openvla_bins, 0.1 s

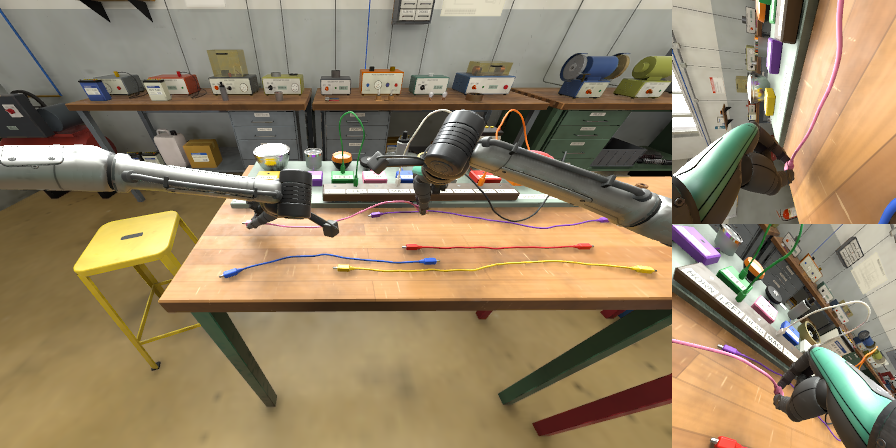R 192 -41 504, 20 70 68, 12 -71 70, 1, tips 14 34 125, 16 56 126, 6 44 67, -10 41 60, -22 40 54. L -189 -6 515, -71 52 48, 0 68 -73, 0, tips 13 -36 125, 16 -58 126, 6 -44 66, -10 -42 59, -22 -40 54. Base. Head 0 27. Camera 1221, 0 -77 -64

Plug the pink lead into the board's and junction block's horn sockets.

127 125 126 132 130 138 0 128 128 128 128 128 128 128 128 128 128 128 128 128 128 128 128 124 126 129 133 122 0 128 128 128 128 128 128 128 128 129 128 128 129 128 128 128 128 128 128 128 128
